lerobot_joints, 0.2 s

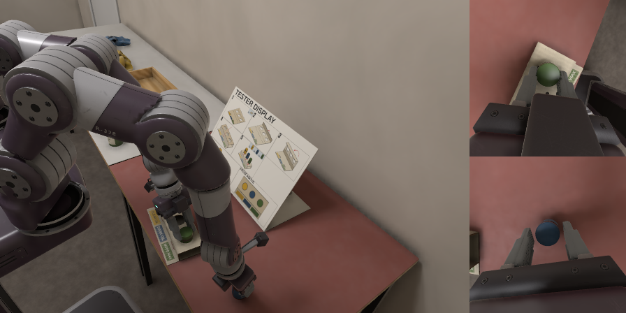R joints 51 31 63 78 105 15 24, 329 -432 855, 32 0 -95, 0 -100 0, 50. L joints -50 59 23 81 -87 -16 46, 325 -220 860, -1 -41 -91, -100 4 -1, 36. Torso joints 818. Base. Camera -4 -692 1586, 58 53 -63, 70 -71 5
{"right_j1.pos": 50.9, "right_j2.pos": 31.3, "right_j3.pos": 62.8, "right_j4.pos": 77.9, "right_j5.pos": 105.4, "right_j6.pos": 15.0, "right_j7.pos": 24.4, "right_grip.pos": 53, "left_j1.pos": -49.9, "left_j2.pos": 58.9, "left_j3.pos": 22.6, "left_j4.pos": 80.9, "left_j5.pos": -86.6, "left_j6.pos": -15.6, "left_j7.pos": 46.3, "left_grip.pos": 38, "t1.pos": 818.5, "forward.pos": 0.0, "left.pos": 0.0, "turn_left.pos": 0.0}

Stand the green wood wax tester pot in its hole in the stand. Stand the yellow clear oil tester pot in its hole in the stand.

{"right_j1.pos": 50.9, "right_j2.pos": 31.2, "right_j3.pos": 62.8, "right_j4.pos": 77.9, "right_j5.pos": 105.5, "right_j6.pos": 15.0, "right_j7.pos": 24.4, "right_grip.pos": 53, "left_j1.pos": -49.9, "left_j2.pos": 59.0, "left_j3.pos": 23.2, "left_j4.pos": 80.4, "left_j5.pos": -85.9, "left_j6.pos": -15.6, "left_j7.pos": 45.7, "left_grip.pos": 0, "t1.pos": 818.5, "forward.pos": 0.1, "left.pos": 0.0, "turn_left.pos": 0.0}
